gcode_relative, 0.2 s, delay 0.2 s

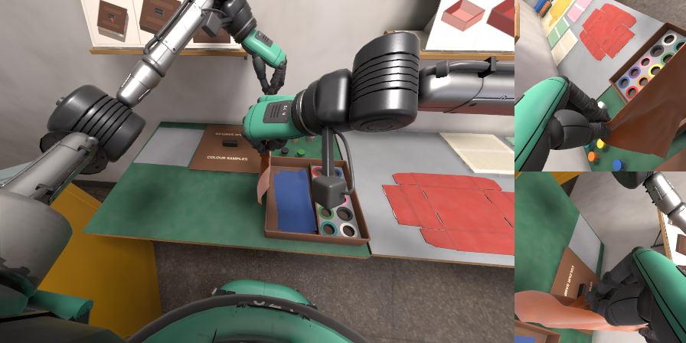R 378 36 314, 45 4 -89, 12 99 11, 0, tips 14 42 124, 23 48 125, 3 50 127, -13 49 122, -28 49 109. L 574 47 327, 8 -1 -100, 9 100 -1, 0, tips 14 -45 125, 23 -51 126, 4 -49 127, -13 -47 122, -28 -49 109. Base. Head 8 46. Camera 120 11 559, 62 10 -78, 14 -99 -1

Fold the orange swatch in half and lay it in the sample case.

T1 G91 G1 X-3.1 Y-15.6 Z1.9 A-0.7 B4.0 C0.9 S0.0
T2 G91 G1 X-2.8 Y-16.5 Z-0.5 A0.0 B1.0 C1.3 S0.2
